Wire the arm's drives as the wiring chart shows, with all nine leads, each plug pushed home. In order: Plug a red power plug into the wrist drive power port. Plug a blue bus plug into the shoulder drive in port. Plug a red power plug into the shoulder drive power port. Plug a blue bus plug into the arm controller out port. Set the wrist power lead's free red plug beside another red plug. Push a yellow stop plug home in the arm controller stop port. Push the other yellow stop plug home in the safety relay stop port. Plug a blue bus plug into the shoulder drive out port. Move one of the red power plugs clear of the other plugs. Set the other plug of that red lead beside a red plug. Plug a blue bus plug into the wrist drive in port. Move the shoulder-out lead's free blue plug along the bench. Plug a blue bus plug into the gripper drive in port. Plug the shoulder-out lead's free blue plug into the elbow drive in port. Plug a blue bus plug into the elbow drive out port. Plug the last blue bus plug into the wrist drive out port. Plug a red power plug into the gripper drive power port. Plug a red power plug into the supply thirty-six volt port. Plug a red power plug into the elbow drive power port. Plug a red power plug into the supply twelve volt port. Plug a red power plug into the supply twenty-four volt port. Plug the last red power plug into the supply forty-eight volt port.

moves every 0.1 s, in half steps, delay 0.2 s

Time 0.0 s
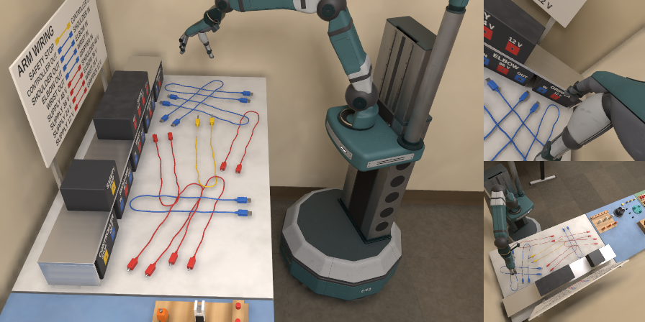C542 R459696626500600500405500532096t515488623i521606624m504606625e571636592

hold
Rm500498500
Ri498500500m500481499
Ri496500500m500456485
Ri495500500m501444462
Rm502458456
Ri498500500m502481468
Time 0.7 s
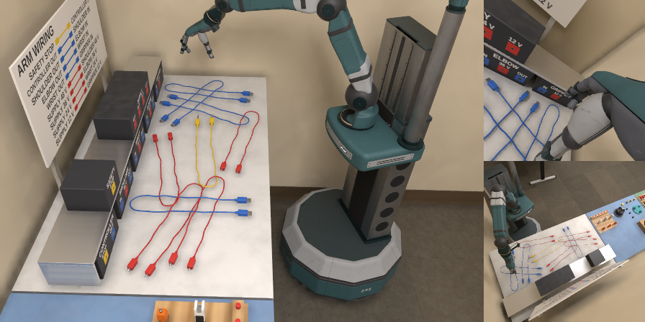C542 R459696626500600500405500532086t515488623i518605624m504573618e571636592

hold
Rm501499493
Rm500500495
hold
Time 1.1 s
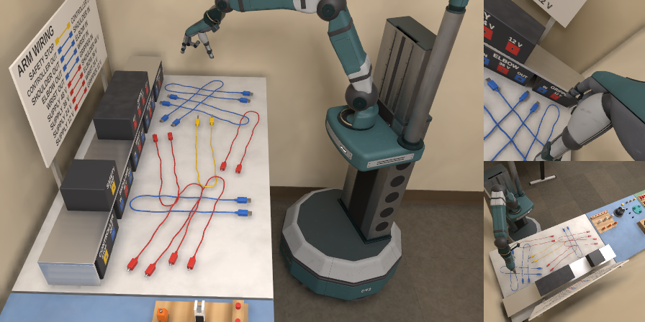C542 R459696626500600500405500532072t515488623i516605624m506543579e571636592

hold
Re500494500
hold
R500502500e498486500
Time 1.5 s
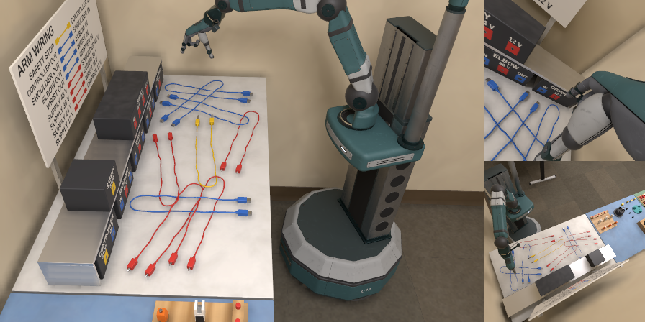C542 R459696626500600500405500532072t515488623i516605624m506544574e571636592

Re498484500
Re498480500
Re498482500
Re496478500
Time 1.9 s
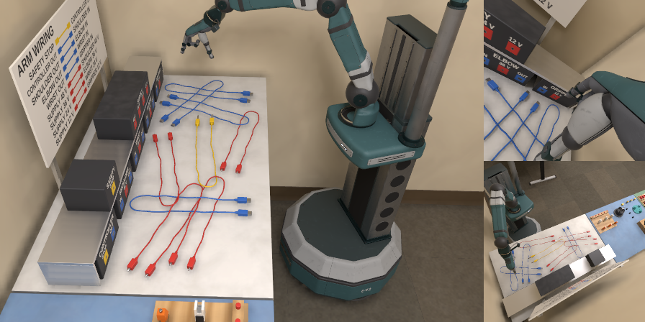C542 R459697626500600500405500532072t515488623i516605624m506544574e571633592

Re496476502
Re496474502
Re494472502
Re494470502
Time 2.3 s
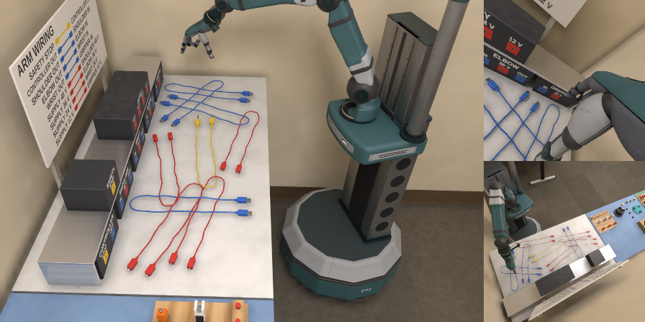C542 R459696626500600500405500532072t515488623i516605624m506544574e570629592

Re492468502
R500502500e492468502
Re490466503
Re490464505
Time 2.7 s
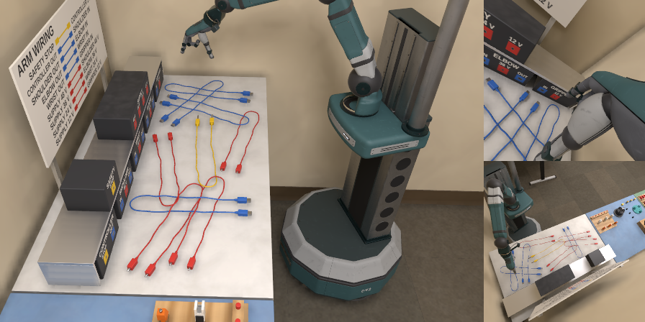C542 R459696626500600500405500532072t515488623i516605624m506544574e569622593

Re488464505
Re488466505
Re488466505
Re488466505
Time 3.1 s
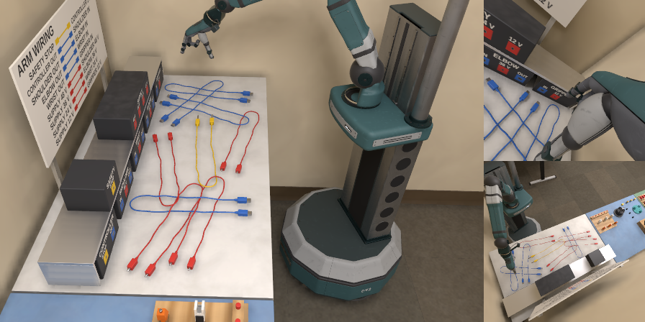C542 R459697626500600500405500532072t515488623i516605624m506544574e567615593

Re486468505
Re486468505
Re486468505
Re486468505
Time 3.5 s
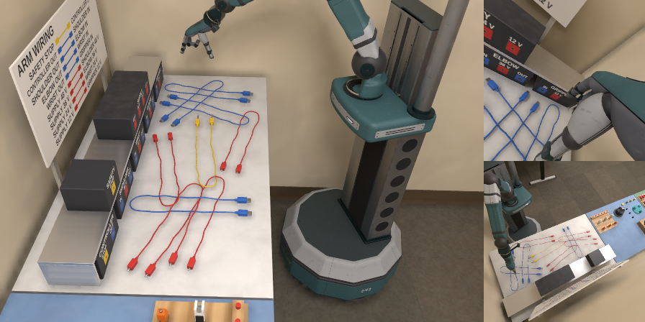C542 R459697626500600500405500532072t515488623i516605624m506544574e564608594

Re484470505
Re484470505
Re484470505
Re484472505
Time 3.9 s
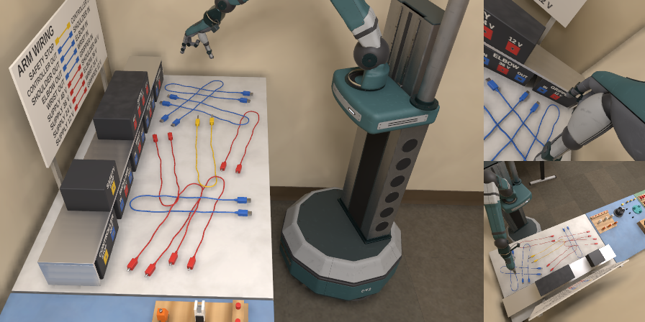C542 R459697626500600500405500532072t515488623i516605624m506544574e561601595

Re484474505
Re484474505
Re484474505
Re482474505
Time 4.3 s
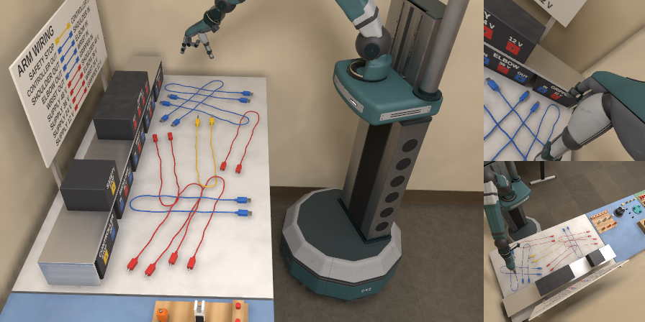C542 R459697626500600500405500532072t515488623i516605624m506543574e558595597

Re482474507
Re482474507
Re482476507
Re482476507
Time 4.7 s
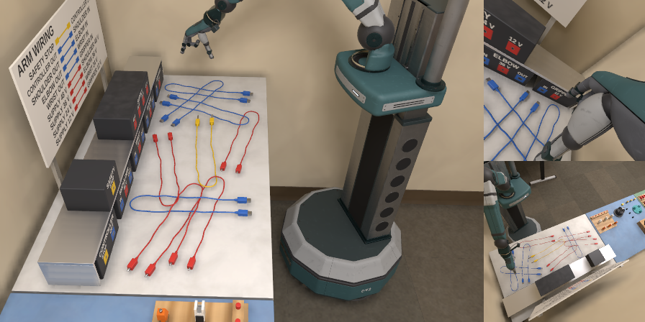C542 R459697626500600500405500532072t515488623i516605624m506544574e554590598

Re482476507
Re482478507
R500498500e486482505
Re488486505
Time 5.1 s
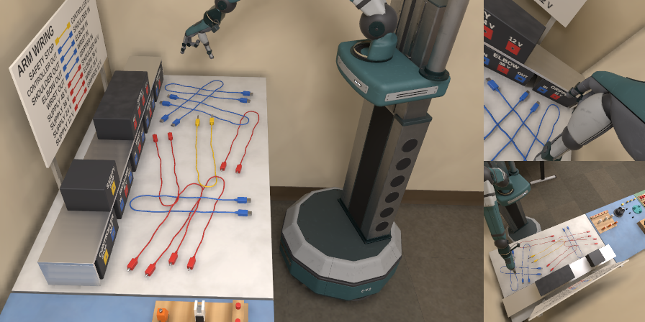C542 R459697626500600500405500532072t515488623i516605624m506544574e550585599

Re490488505
Re490488503
Re490490503
Re492490502
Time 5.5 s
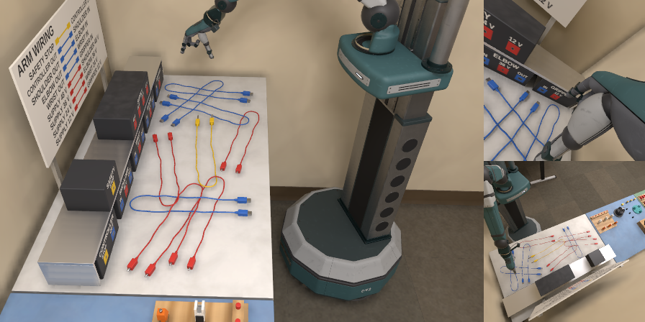C542 R459697626500600500405500532072t515488623i516605624m506544574e547582600

hold
R500498500e496494502
Re496494502
hold
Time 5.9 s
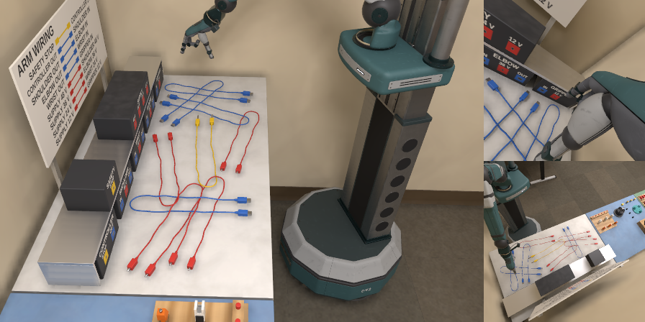C542 R459697626500600500405500532072t515488623i516605624m506544574e545580601

hold
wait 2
E502504
E513524
E529552
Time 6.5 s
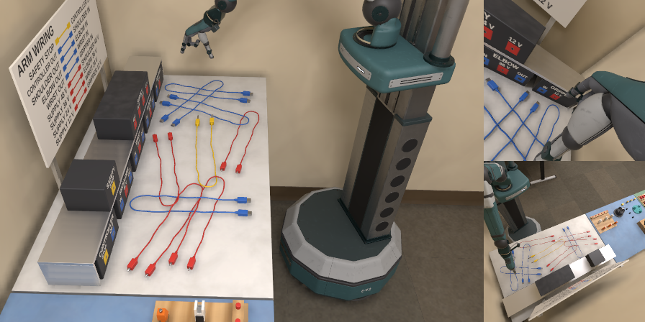C542 R459696626500600500405500532072t515488623i516605624m506544574e545579601

E543575
E545579
E535560
hold
